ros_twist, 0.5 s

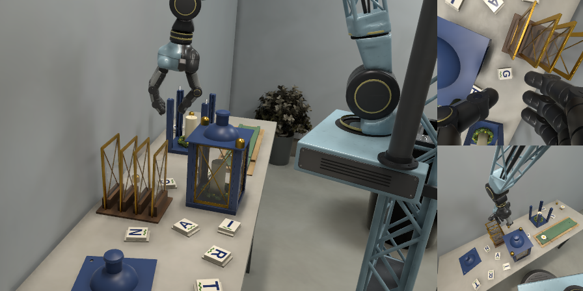R 540 253 286, 8 5 -100, 80 60 10, 34, tips 0 -29 175, 30 28 178, 0 28 178, -30 29 178. Camera -131 1209 651, 44 -81 -38, -87 -50 7

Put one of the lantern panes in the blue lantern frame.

twist: {linear: {x: -0.067, y: 0.155, z: -0.019}, angular: {x: 0.02, y: -0.01, z: -0.56}}
gripper: {position: 0.026}
thumb: {thumb_x: 0.000, thumb_y: 0.015, thumb_z: -0.004}
index: {index_x: 0.000, index_y: -0.005, index_z: 0.000}
middle: {middle_x: 0.000, middle_y: -0.009, middle_z: -0.002}
ring: {ring_x: 0.000, ring_y: -0.010, ring_z: -0.001}
